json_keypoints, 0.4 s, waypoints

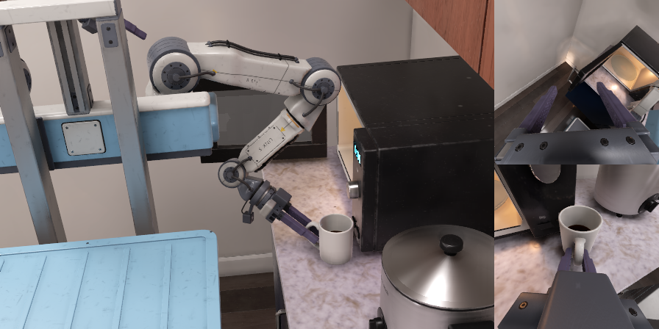R 199 -473 48, -40 -74 -54, -88 48 0, 19. L 628 -59 424, 31 -67 -67, -66 -67 36, 80. Camera -1044 -290 975, 87 -2 -50, -7 -100 -7
{"right": {"points": [246.4, -384.1, 113.6, 215.6, -481.9, 48.3, 181.4, -463.3, 48.2]}, "left": {"points": [589.9, 21.2, 504.6, 594.9, -92.5, 441.8, 660.5, -25.9, 406.2]}}

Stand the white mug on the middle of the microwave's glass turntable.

{"right": {"points": [246.1, -384.4, 113.5, 207.3, -477.9, 48.3, 189.7, -468.4, 48.2]}, "left": {"points": [589.5, 20.9, 504.8, 594.4, -92.8, 442.0, 660.0, -26.3, 406.4]}}
